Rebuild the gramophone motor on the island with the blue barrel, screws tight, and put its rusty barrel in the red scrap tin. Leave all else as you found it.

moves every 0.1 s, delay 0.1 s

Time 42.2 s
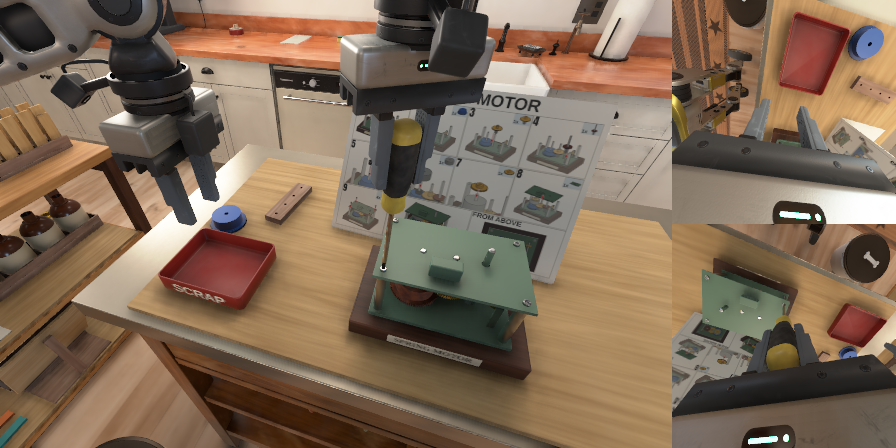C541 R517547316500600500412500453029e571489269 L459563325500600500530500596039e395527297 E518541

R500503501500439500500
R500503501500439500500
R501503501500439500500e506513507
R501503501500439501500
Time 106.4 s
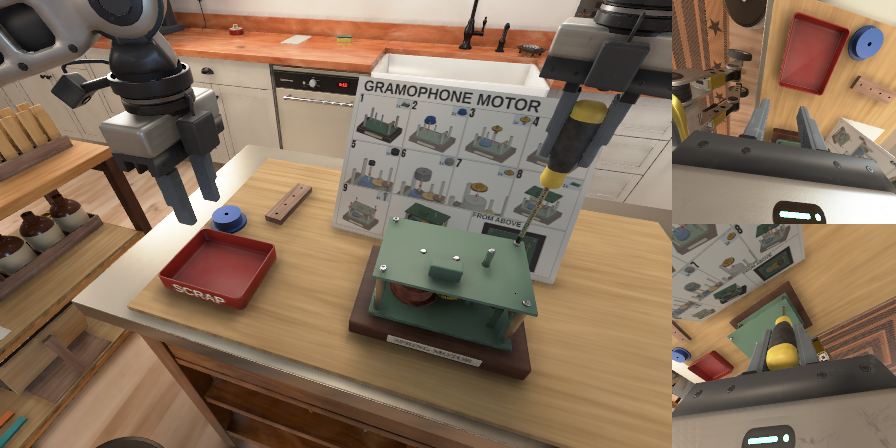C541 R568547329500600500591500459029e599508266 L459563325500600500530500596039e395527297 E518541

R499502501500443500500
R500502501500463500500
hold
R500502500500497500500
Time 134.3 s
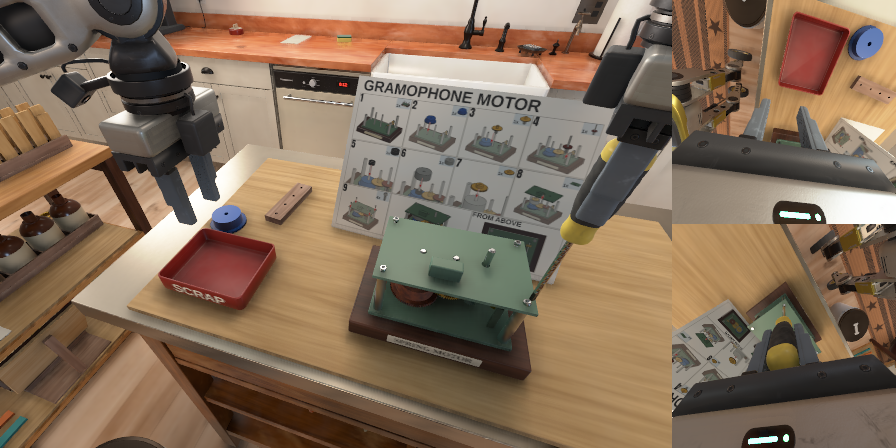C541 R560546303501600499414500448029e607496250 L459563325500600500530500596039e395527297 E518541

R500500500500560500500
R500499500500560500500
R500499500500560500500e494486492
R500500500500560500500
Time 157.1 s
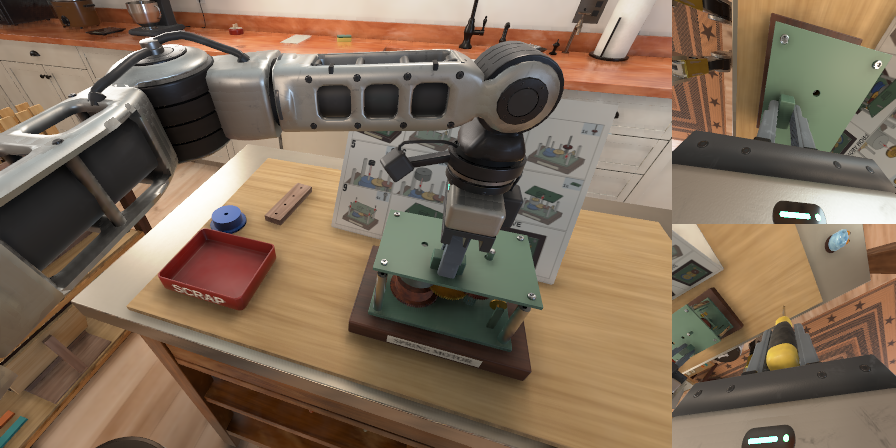C541 R617538284501600501584499446029e626513218 L537578315500600499531501595018e466527319 E518541

hold
L500497500
L500494500
L500483500
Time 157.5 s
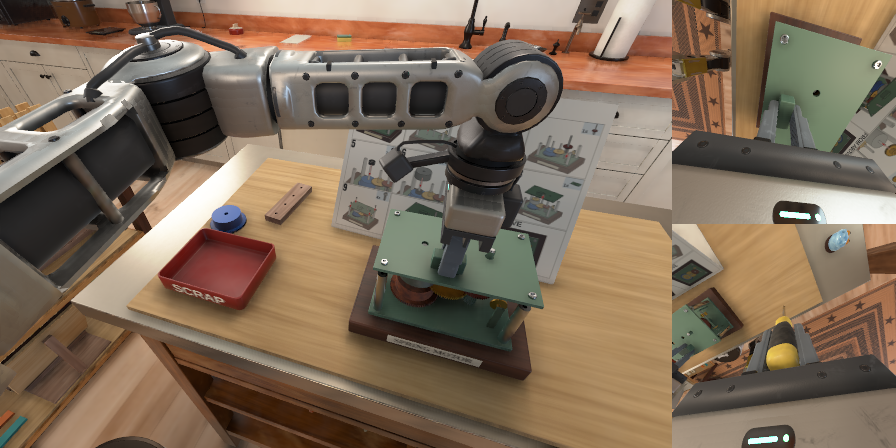C541 R617538284501600501584499446029e626513218 L537578315500600500531500595018e465527319 E518541

L500470500
L501459500
L497456502501503499500
L483468508501515499500e485484500
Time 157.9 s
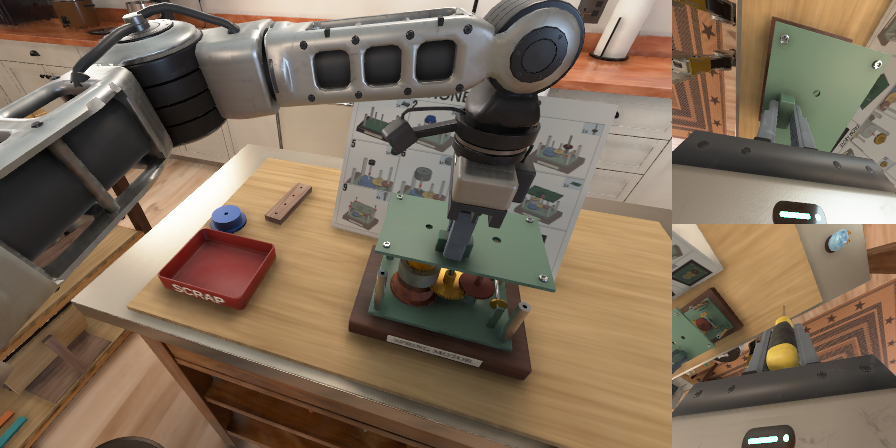C541 R617538284501600501584499446029e626513218 L537563315500600500532500595018e466520318 E518541

L468483516501526500500e470494504
L459493521501532500500e462502505
L458496521501534499500e461506504
L459497521501535499500e462508502
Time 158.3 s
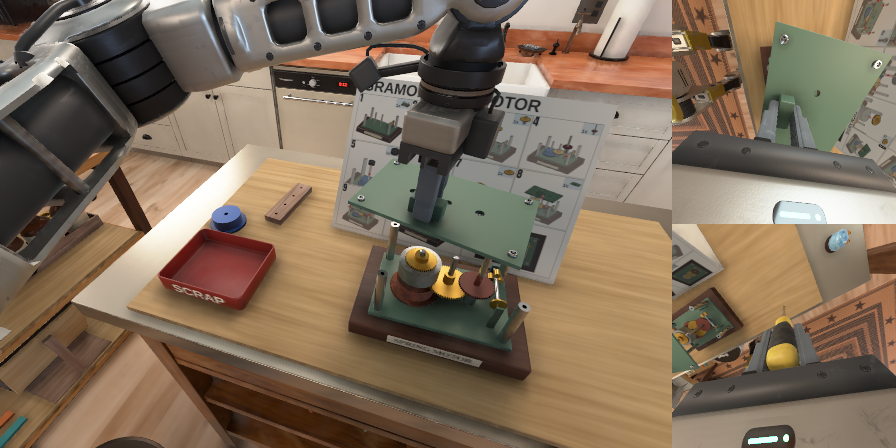C541 R617538284501600501584499446029e626513218 L521560323500600500570500571018e451520319 E518541

R500499499 L459497521501535500500e463503499
L459499521501535500500e461496495
L459502520501534499500e463498494
L460507520501533499500e463506493
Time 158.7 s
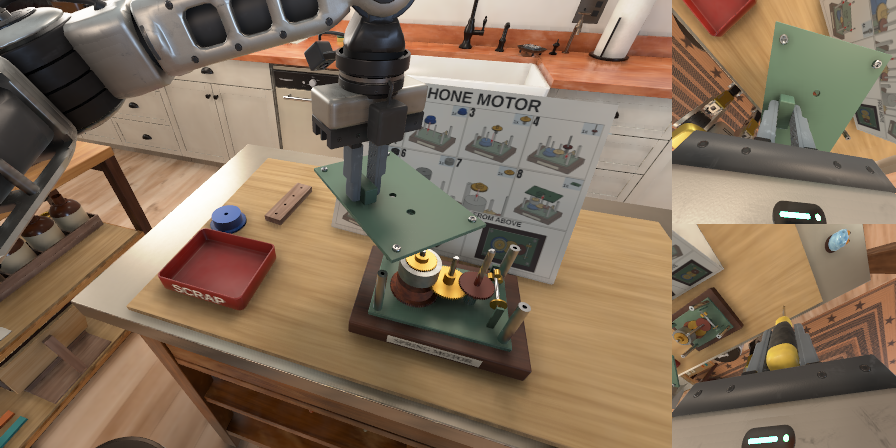C541 R617538284501600501584500446029e626513218 L504561332500600500597500526018e435521318 E518541

L462514519501532499500e467512493
L467522517500528499500e472515493
L472529514500524499500e476516493
L479535510500518499500e481518494
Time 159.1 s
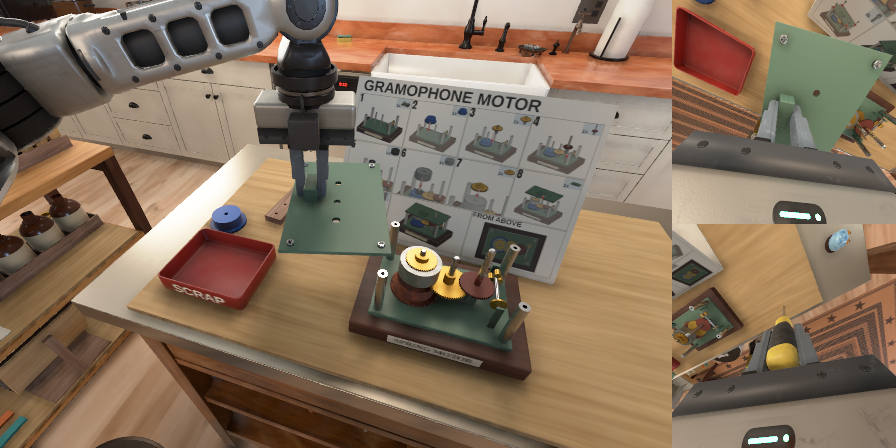C541 R617538284501600501584499446029e626513218 L489571340500600501599500483018e422528315 E518541

L486539506500513499500e486518495
L492541503500508499500e493516498
L496542501e497522498
L499542500499501499500e500523499
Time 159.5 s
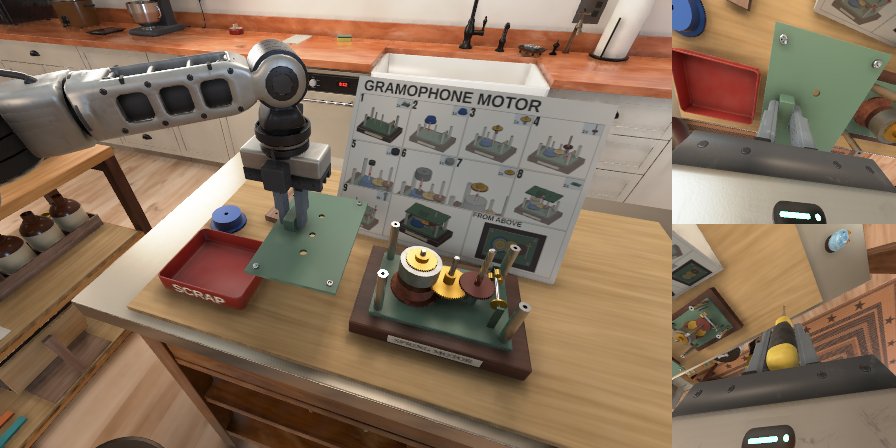C541 R617538284501600501584499446029e626512218 L485587342500600501595501470018e418536314 E518541

L500541499e501519499
L500536499e501514499
L501526499e501511499
L500512499e502506500
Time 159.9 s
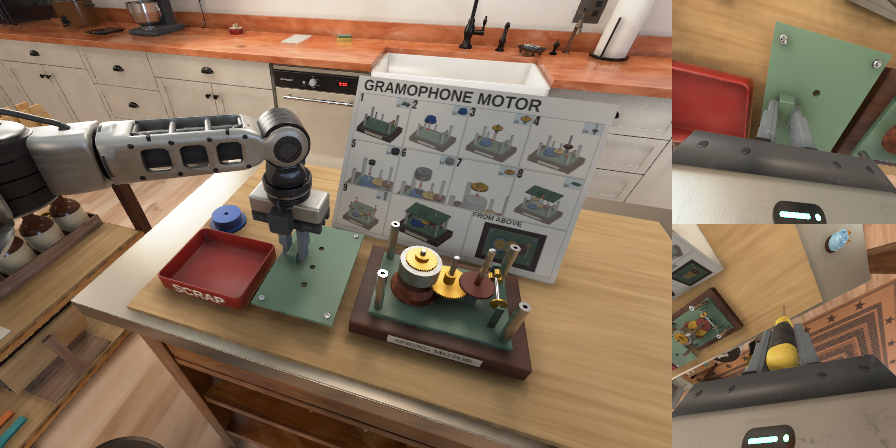C541 R617538284501600501584499446029e626513218 L484606342499600501595501470018e419544313 E518541

Le501501500
L500496499
hold
L501497499499500499500
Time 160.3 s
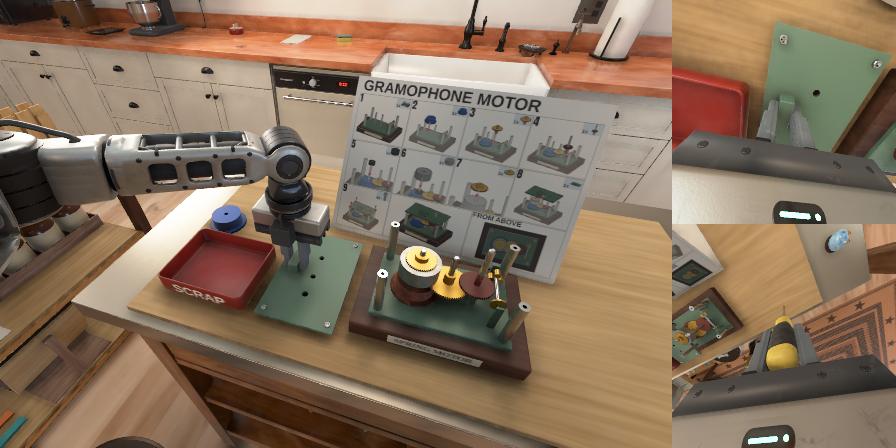C541 R617538284501600501584499446029e626513218 L484608342500600501595501470018e419544313 E518541

L501498499
L500499499
L500500500499500499500
L500500500
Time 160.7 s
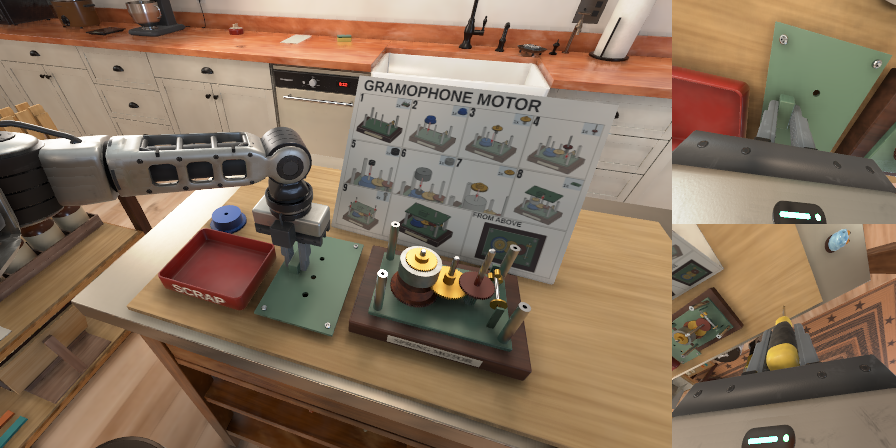C541 R617538284501600501584499446029e626513218 L484609342500600500595500470018e419545313 E518541

L501500499
L500500499
L500500499
L500500500
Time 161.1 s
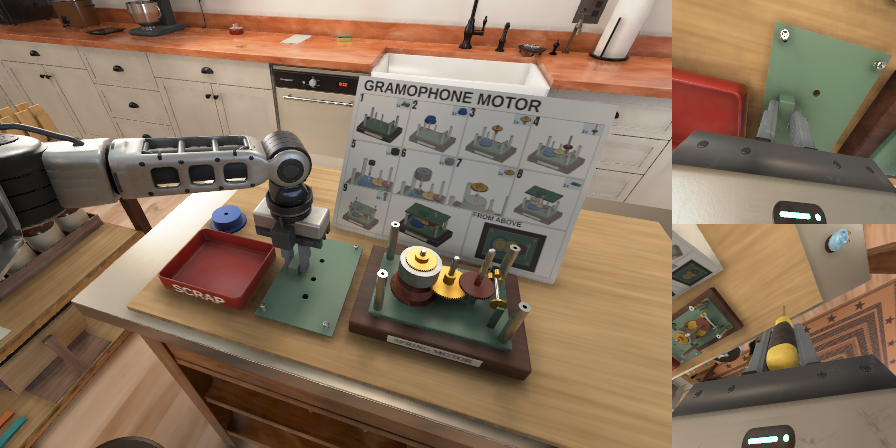C541 R617538284501600501584499446029e626513218 L484610342500600500595500470018e419545313 E518541

hold
L501498499
L500498499
hold
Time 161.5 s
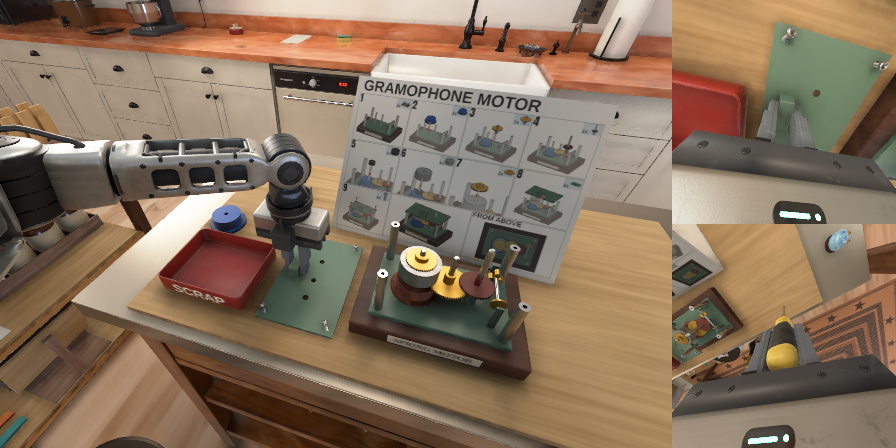C541 R617538284501600501584499446029e626513218 L484611342500600500595500470018e419546313 E518541

hold
hold
L500501499500500500518
hold
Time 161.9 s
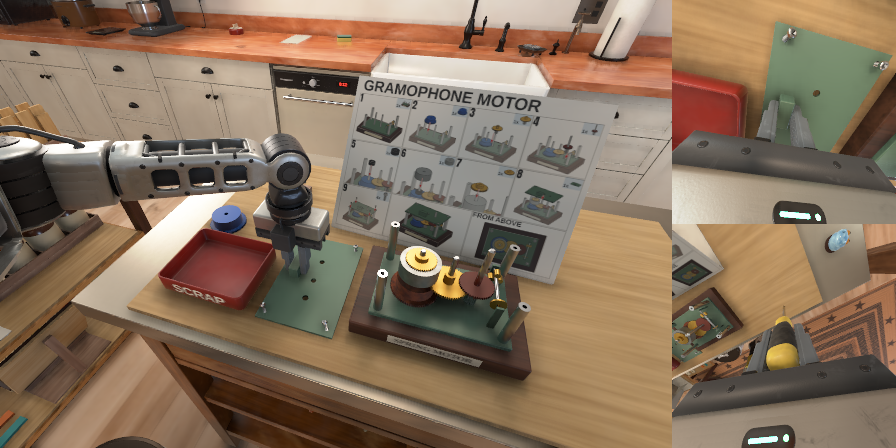C541 R617538284501600501584499446029e626513218 L484611342500600500595500470026e419546313 E518541

hold
hold
L500497500
L500485500
L501470499500498500500
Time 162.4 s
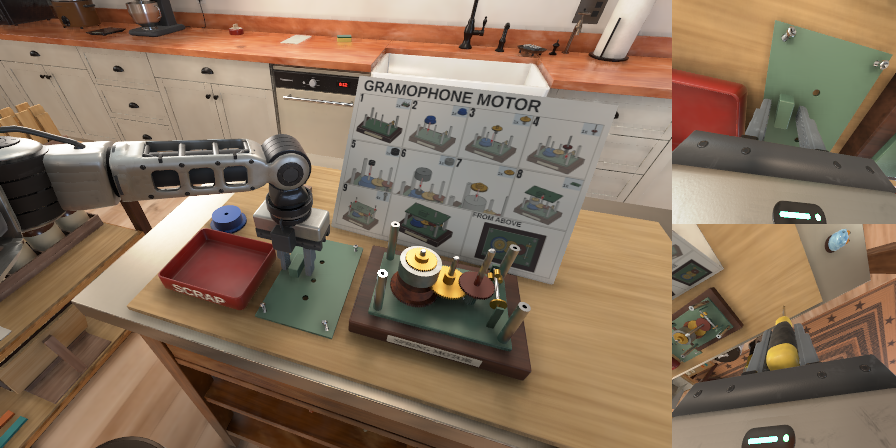C541 R617538284501600501584499446029e626513218 L484610342500600500595500470036e419545313 E518541

L505458498500495500503
L511452497500490500508e506478505
L520453493499482500500
L528459490499474501508
